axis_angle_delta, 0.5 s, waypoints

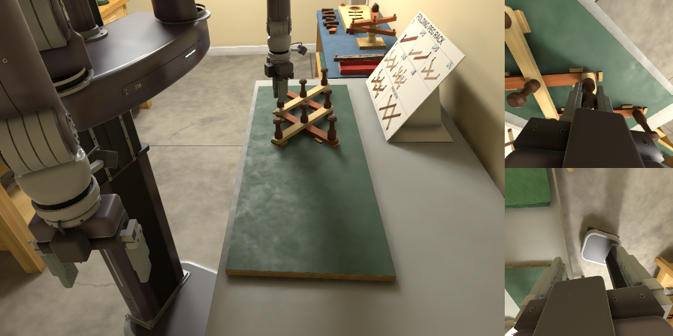R 270 -363 228, 0 0 -100, -88 -47 0, 94. L 197 450 94, 0 0 -100, -75 67 0, 26. Base. Camera 608 -536 633, -38 69 -61, 90 43 -7

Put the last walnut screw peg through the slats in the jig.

right position: 0.0 0.0 0.0; rotation: 0.98 0.17 0.01 0.1
left position: 0.0 0.0 -0.5; rotation: -0.40 -0.75 -0.52 0.1; gripper: 0.0
base: 0.0 0.0 0.0
